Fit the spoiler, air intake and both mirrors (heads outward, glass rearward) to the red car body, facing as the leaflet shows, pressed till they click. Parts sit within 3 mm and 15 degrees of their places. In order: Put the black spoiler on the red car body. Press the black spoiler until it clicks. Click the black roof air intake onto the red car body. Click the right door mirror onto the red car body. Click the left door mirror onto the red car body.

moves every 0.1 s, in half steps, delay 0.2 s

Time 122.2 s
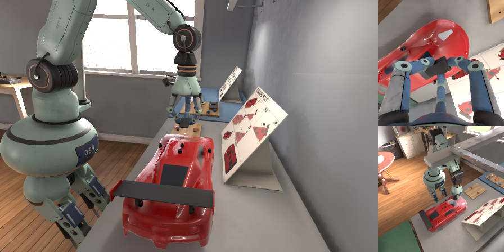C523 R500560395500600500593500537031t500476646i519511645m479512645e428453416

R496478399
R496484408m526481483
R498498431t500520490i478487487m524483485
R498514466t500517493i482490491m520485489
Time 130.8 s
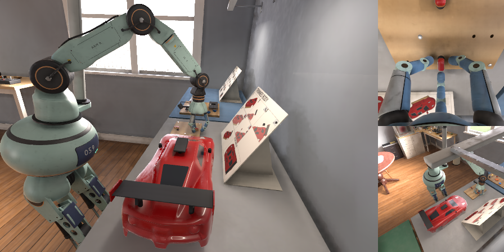C523 R516603477500600500563500578025t500479647i518511647m482510647e454482453

Rt500504500i496498500m505498500
Rt500505498i495497497m506497497
Rt500512495i486492492m514492492
Rt500519489i477486483m523486483
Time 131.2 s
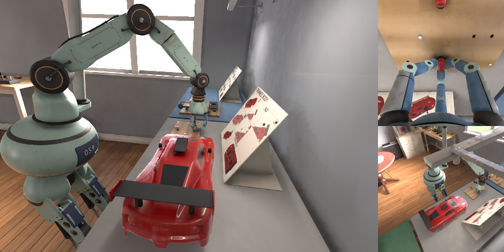C523 R516603477500600500563500578014t500485646i514508646m487508646e454482453

Rt500521488i475485482m525485482
Rt500520488
Ri475485482
Rt500521487i475485481m524486482
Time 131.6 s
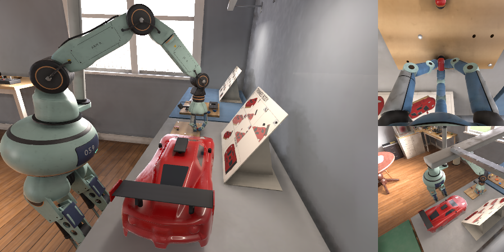C523 R516603477500600500563500578009t500487645i512507645m490506644e454482453

hold
R500496500t500522486i474484480m525486481
R499470499
R499442493
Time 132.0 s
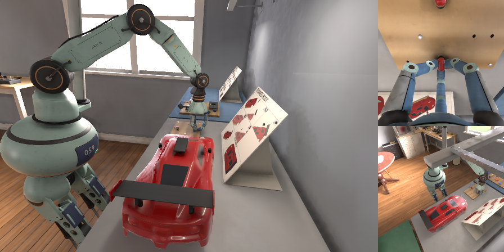C523 R516602477500600500563500578009t500487645i511507645m490506644e454482453

R503432462
R506436428
R508446407
R507454397
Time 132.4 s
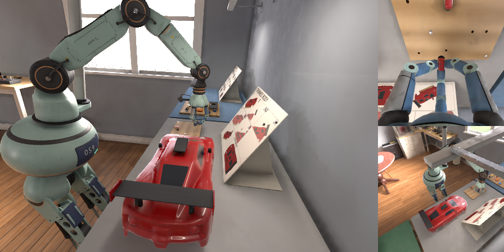C523 R517588467501600500563499578009t500488645i511507645m490506644e450474448

R507462397
R507464397
R507462394
R509462396
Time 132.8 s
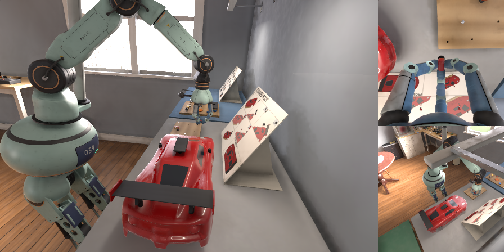C523 R518579444500600501563499578009t500488645i511507645m490506644e447468436

R507462394
R507464397
R507466394497498500500
R507470394
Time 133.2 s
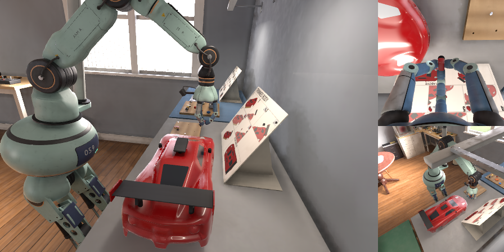C523 R520572424500600501563499578009t500488645i511507645m490506644e444465426

R507474394499500501500i475483480
R507476391
R507478391
R509478396
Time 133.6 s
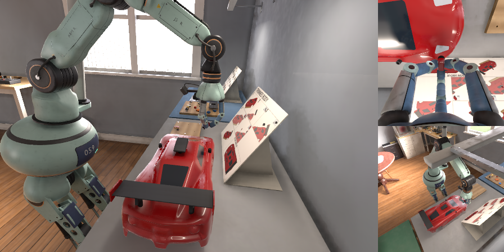C523 R521566401500600501562500578009t500488645i512507645m490506644e444466417

R508482404
R505490418
R504506452
R502518482
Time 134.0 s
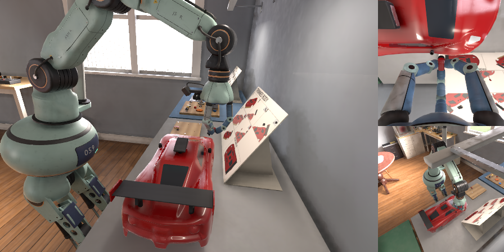C523 R523562378500600500562500578009t500488645i512507645m490506644e446470408

hold
R500504500
hold
hold
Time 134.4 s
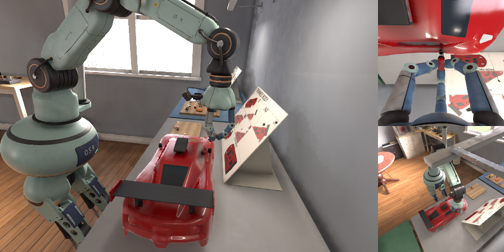C523 R523564377500600500562500578009t500488645i512507645m490506644e446472407

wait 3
R500516500500498500500
R500530500i475482480m524486482
R500528500
R500520500500500497500
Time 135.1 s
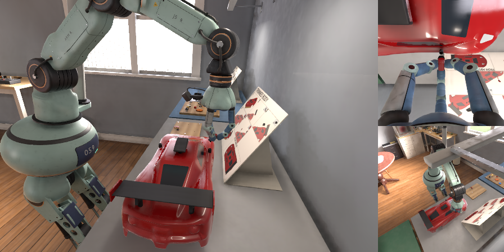C523 R523568377500600500561500579009t500488645i512507645m490506644e447473406

R499516501
R499510501
R501506501
hold
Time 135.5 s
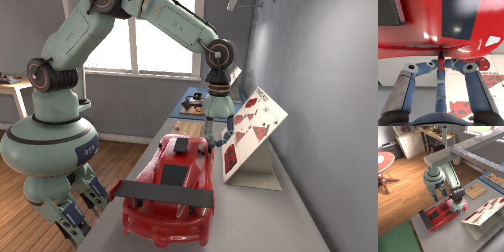C523 R523571377501600500562499579009t500487645i512507645m490506644e448473406

hold
hold
R500506500
R500512500
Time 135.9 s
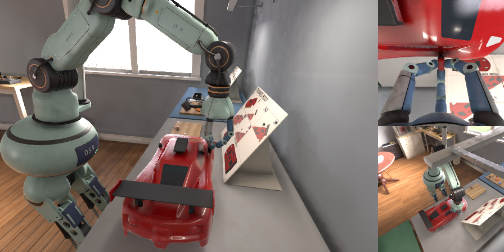C523 R523571377501600500561499579009t500487645i512507645m490506644e448473406

R500514500
R499516501
R499518501
R499520501
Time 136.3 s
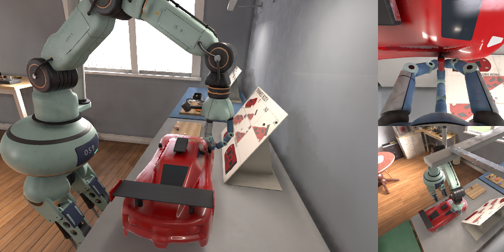C523 R523572377502600500561499579009t500488645i512507644m490506644e448474406

hold
R499518501t500521487i474485480m525485480
R499512501
R499504501
R499498501
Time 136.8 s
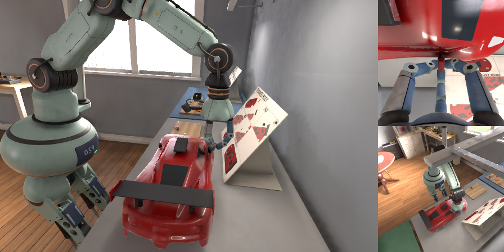C523 R523573377502600500561499579008t500488645i511507644m490506644e448474406

R499494501
R499494501
R499494501500500500500
hold
hold
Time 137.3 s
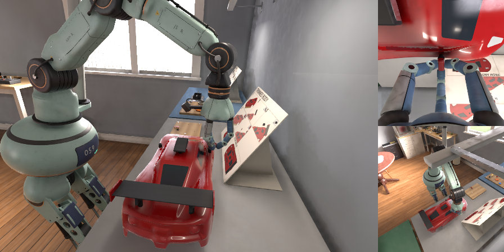C523 R523572377501600500561499579009t500488645i511507644m490506644e448474406

R499496501t500511494i486492491m514492491
Rt500501500i499500500m501500500
R499498501t500498500i502501500m498501500
Rt500496500i503502500m497502500
Rt500489500i509505500m490506500
R499494501t500486500i512506501m487507500
R498470504500504500500t500489501i509504502m490506501
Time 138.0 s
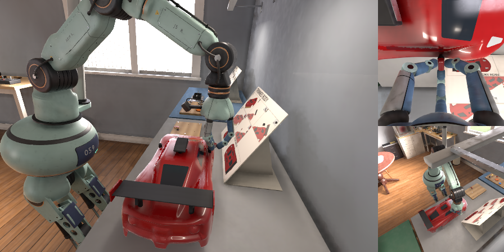C523 R523572378501600500561499579016t500484645i514509645m487508645e448473406

R495450513500516500500t500495501m495503501
R486456546500546500500t500500501
R471476583501576501500
R466500604500590500500
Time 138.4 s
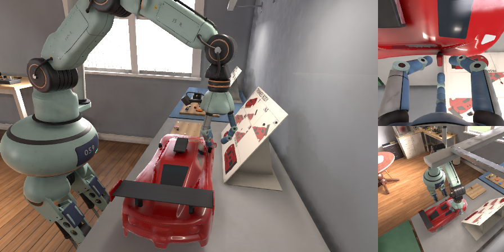C523 R522564382501600500574499568040t500472647i524514647m476514646e445469409

R464516611500594500500
R463528612503596500500
R463532609503596500500
R464534608503594500500
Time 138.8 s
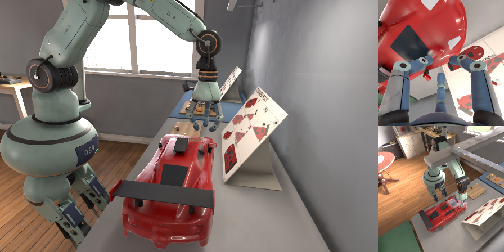C523 R515566402501600499599500514039t500473647i524514647m476514646e439461420

R464534611503596500500
R463534612503596500500
R463534609503594500500
R464534608501594499500
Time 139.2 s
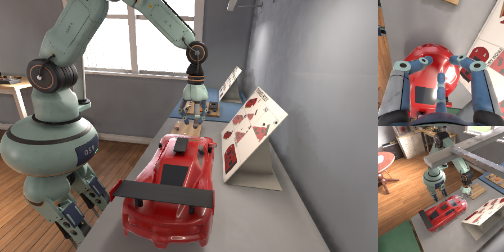C523 R506574429500600499579499439039t500473647i524514647m476514646e436458429

R464534608501596499500
R464532608503594500500
R463534609503594500500
R463536609503594500500
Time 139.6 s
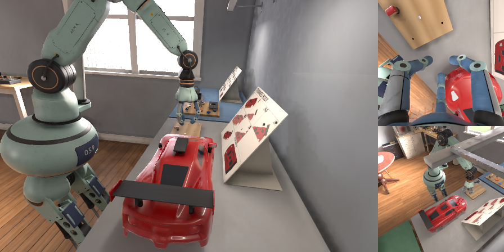C523 R499580450500600499528499404039t500473647i524514647m476514646e436459439

R464534605503592500500
R469530592501582499500
R475530576501566499500
R486528546503542500500
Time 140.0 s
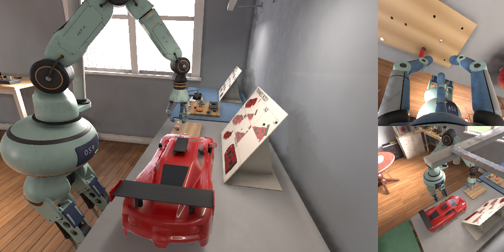C523 R490589475500600499455499411039t500473647i524514647m476514646e437462450

R494526517503520500500
R499516501
hold
R500500500
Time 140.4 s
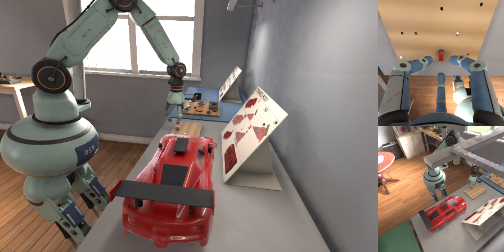C523 R488594481500600500438500421039t500473647i524514647m476514646e439464454

hold
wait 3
R499518499500496500500
R499534499500494500500
R499540499500494500500
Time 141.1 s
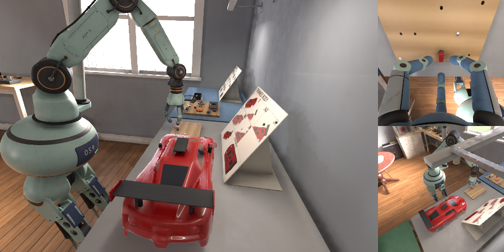C523 R488594481500600500438500421039t500473647i524514647m476514646e440465454

R500536500
R500522500
hold
hold
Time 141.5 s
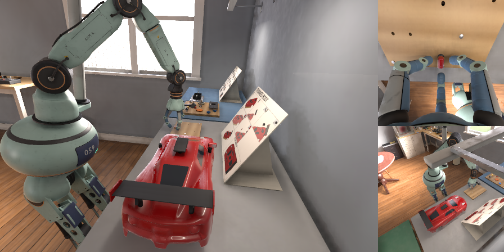C523 R488603481500600500441500419039t500473647i524514647m476514646e443469456

R500500500t500506500i495497500m504497501
Rt500512500i489494500m509494501
Rt500512500i489494500m510494500
Rt500503499i497498499m504498499
Rt500508497i490494495m511494495
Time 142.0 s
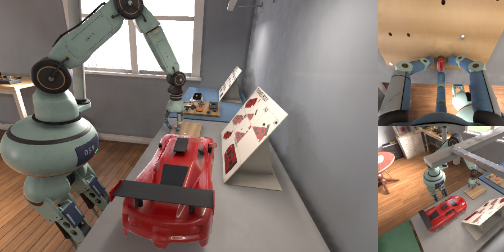C523 R488603481500600500441500419026t500480647i518510647m481511647e443469456

Rt500503500i497498500m504498500
Rt500508497i489494495m510494495
Rt500516491i480488487m519489488
Rt500524485i471483477m527484478
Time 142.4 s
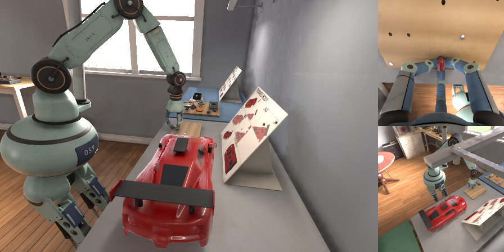C523 R488602481500600500441500419013t500485646i513507646m488507646e443469455

Rt500522486
Rm524485481
Ri474484479m524486482
hold
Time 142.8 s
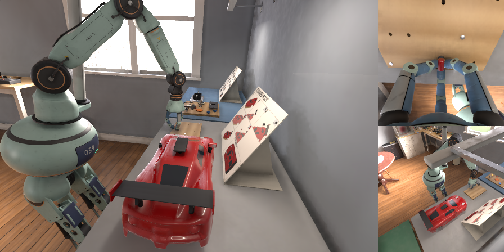C523 R488603481500600500441500419009t500487645i511507645m490506644e443469456

R500496500i474483479
R499470499
R499444493
R495432463
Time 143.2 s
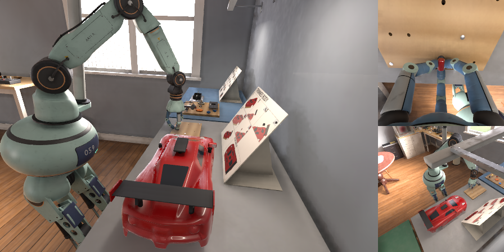C523 R488602481500600500441500419009t500487645i511507645m490506644e442468455

R492436430
R493446411500502500500
R492456401499502501500
R489460398
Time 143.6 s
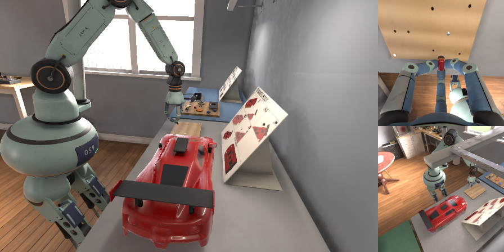C523 R487587469500600501441501419009t500487645i511507645m490506644e434458445

R490462399
R490462399
R490462399499502501500
R492462398i474482478
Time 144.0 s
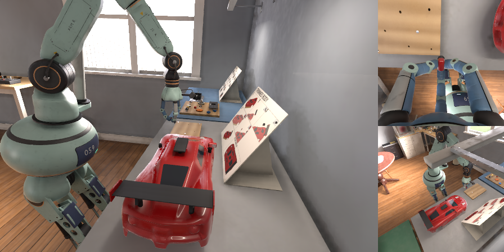C523 R485579449500600501440501420009t500487645i511507645m490506644e426451434

R490464396497502500500
R489468395
R489470395
R490474396
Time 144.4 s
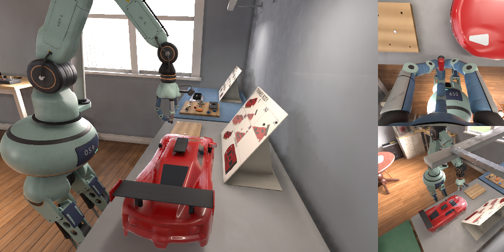C523 R483571427500600501439501421009t500487645i511507645m490506644e419447427

R492476395499502501500
R490476391
R490478394
R491484406
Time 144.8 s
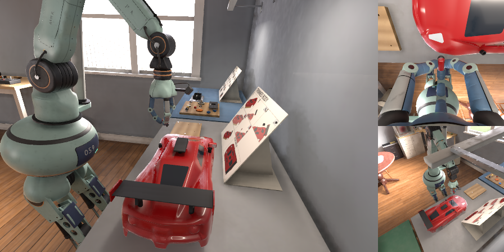C523 R480565404500600501439501421009t500487645i511507645m490506644e415446421

R494492423i474482478m523486483
R496506452
R499518482499502501500
R500514497
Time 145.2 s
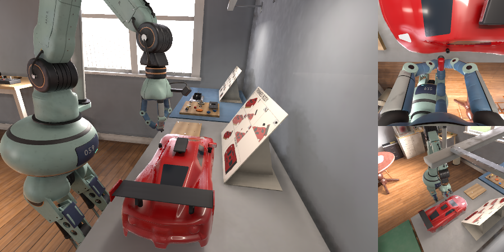C523 R478562385500600501438501421009t500487645i511507645m490506644e416447416

R501506501497500500500
hold
hold
hold
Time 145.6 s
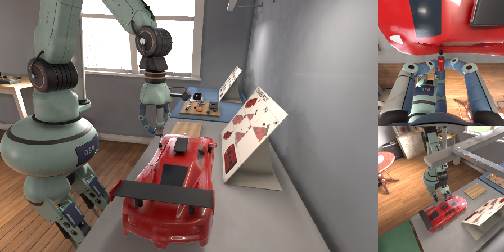C523 R479564384500600500438500421009t500487645i511507645m490506644e417448415

hold
Ri474481477
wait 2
R499514499503500503500
R497528497503498506500
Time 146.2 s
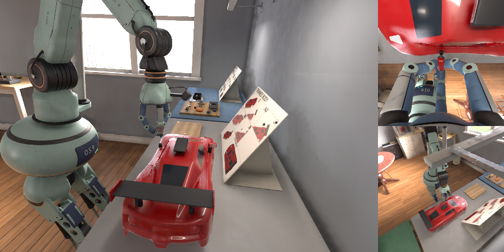C523 R479564384500600500438500421009t500487645i511506645m490506644e417448415

R499528499
R500518500
R499512501m522487484
R499512499
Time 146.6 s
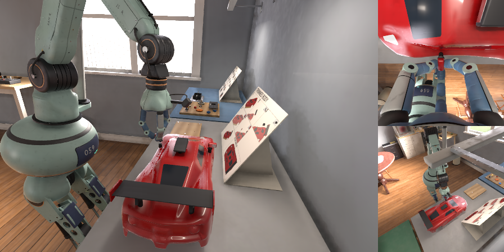C523 R478570384497600501439499421009t500487645i511506645m490506644e421450413

hold
hold
hold
R500506500
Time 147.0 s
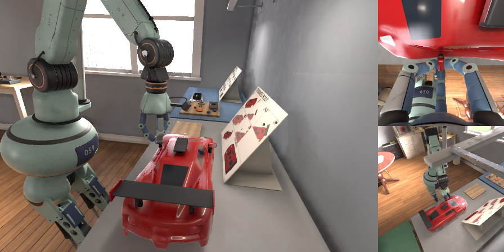C523 R478571384497600501439499421009t500487645i511506645m490506644e422450413

R500512500
R500514500
R500516500
R500518500
R501518499501500501500
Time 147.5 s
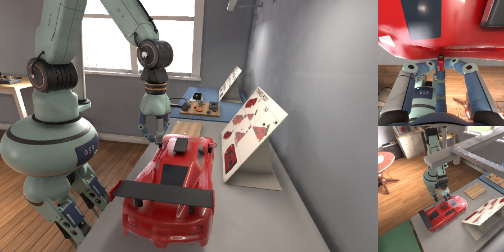C523 R478572384498600501439499421009t500487645i511506644m490506644e422451413

R501518499i474485481m525486481
hold
R500510500
R501504499
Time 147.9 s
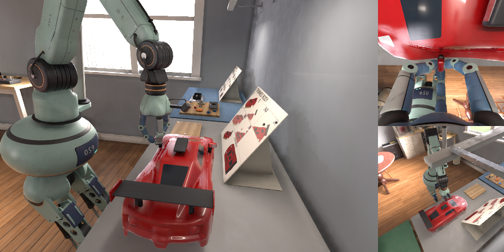C523 R478573384498600501439500421008t500487644i510507644m490506644e422451412

R501498499
R501494499
R500494500
Ri474484479m524485481
